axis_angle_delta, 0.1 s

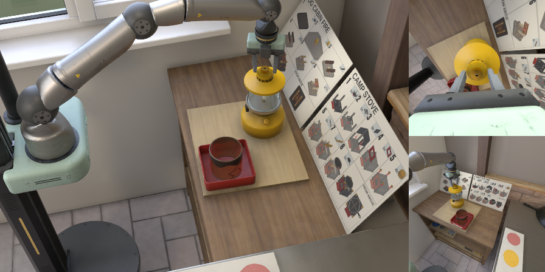R 728 61 1066, 0 0 -100, 94 -33 0, 50. Base. Camera 329 -1199 2209, 10 66 -74, 98 -20 -5

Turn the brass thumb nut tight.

position: 0.0 0.0 0.0; rotation: 0.00 -0.04 -1.00 0.2
base: 0.0 0.0 0.0
